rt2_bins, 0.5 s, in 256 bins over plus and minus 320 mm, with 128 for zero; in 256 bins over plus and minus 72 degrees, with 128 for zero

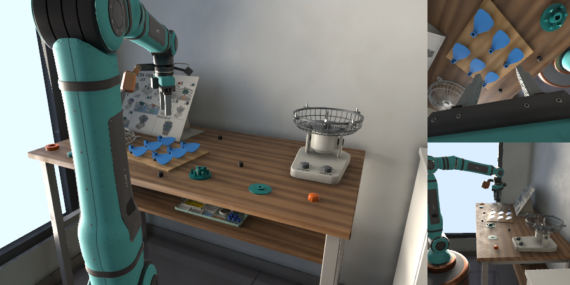R 580 36 193, 6 3 -100, -87 -49 -6, 64. Base. Camera -497 -293 441, 94 14 -32, 14 -99 0

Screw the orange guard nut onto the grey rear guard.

0 133 185 123 127 130 144 106 128 128 128
